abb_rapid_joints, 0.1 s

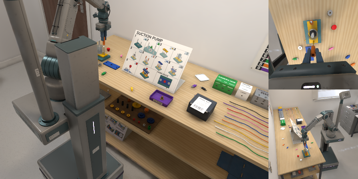R joints 63 31 -5 90 3 60 -75, 277 -497 169, 0 1 -100, 10 -99 -1, 16. Torso joints 503. Base. Camera -739 370 751, 49 -62 -62, -75 -66 7
MoveAbsJ [63.2,30.7,-4.6,90.4,2.9,59.8,-74.6], vmax, fine, tool0;
g_MoveTo 15.8;
Set_torso [503.1];
Set_base [0.0,0.0,0.0];

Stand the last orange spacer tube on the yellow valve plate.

MoveAbsJ [63.2,30.8,-4.6,90.8,2.9,59.3,-74.7], vmax, fine, tool0;
g_MoveTo 0.0;
